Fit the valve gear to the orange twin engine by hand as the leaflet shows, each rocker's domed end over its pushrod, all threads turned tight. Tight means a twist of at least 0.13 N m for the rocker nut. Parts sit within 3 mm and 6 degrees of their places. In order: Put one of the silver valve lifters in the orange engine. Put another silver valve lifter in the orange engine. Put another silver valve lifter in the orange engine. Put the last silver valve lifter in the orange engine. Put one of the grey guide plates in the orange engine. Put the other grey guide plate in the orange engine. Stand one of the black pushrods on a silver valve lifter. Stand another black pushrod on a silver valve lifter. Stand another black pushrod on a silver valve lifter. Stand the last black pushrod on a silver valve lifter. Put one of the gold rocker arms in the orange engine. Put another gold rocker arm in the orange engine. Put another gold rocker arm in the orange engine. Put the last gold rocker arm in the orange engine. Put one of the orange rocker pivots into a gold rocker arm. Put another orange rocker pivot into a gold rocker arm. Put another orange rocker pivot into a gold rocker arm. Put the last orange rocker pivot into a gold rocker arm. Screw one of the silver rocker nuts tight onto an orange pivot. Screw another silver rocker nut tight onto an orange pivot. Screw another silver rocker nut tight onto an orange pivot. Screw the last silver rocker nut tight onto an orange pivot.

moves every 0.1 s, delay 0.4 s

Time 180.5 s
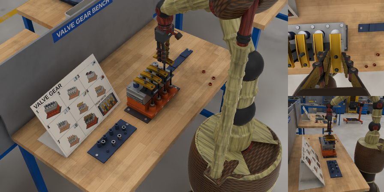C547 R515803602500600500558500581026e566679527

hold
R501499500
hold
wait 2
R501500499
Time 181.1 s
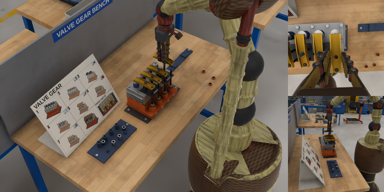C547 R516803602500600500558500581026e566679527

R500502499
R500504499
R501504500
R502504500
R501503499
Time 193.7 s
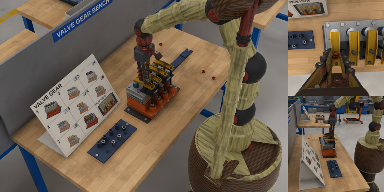C547 R493805569501600500558500581017e562676516

R501503500
R502503500
R502502500
hold
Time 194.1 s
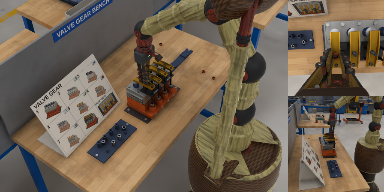C547 R493807569501600500557500582017e561677516

hold
hold
hold
R501499499500500501515
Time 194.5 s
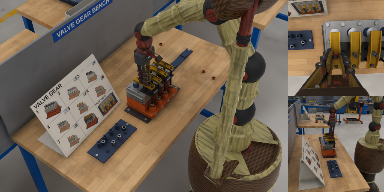C547 R493809569501600500557500582017e560677517

hold
hold
R502499500
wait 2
R501497500
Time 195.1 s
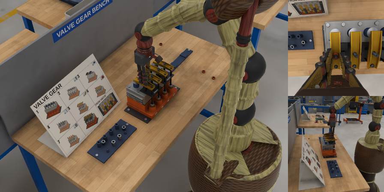C547 R493809569500600500557500582018e560677517

R501495500
R504493498
R509491495
R519491490
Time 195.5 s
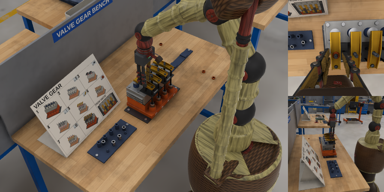C547 R493809569500600500557500582033e560677517

R532493486
R544498489
R553505499
R555512513
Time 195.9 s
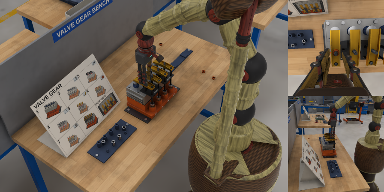C547 R494807568500600500557500582033e562676515

R552516525
R547519533
R544521537
R541521540
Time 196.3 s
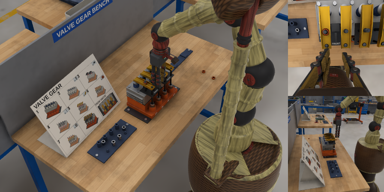C547 R510807565499600500557500582033e572674509

R539521543
R537522545
R535523546
R533522547
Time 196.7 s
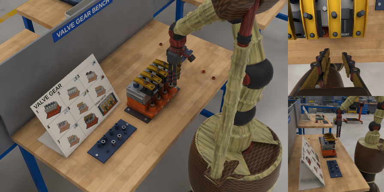C547 R531815579499600499557502582033e575675514

R532523546
R532523546
R532524546
R532523546502500499500
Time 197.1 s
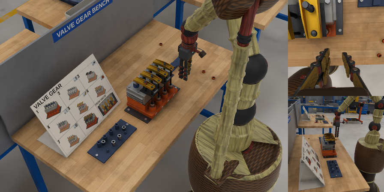C547 R544825597499600498557502582033e573679528

R532524546
R531524545
R530525544
R526523538
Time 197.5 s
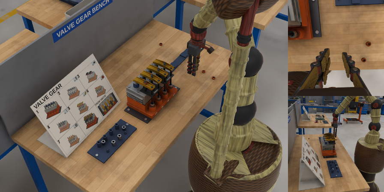C547 R557834616499600498557502582033e575687545

R521520530
R513515519
R506509510
R502503504
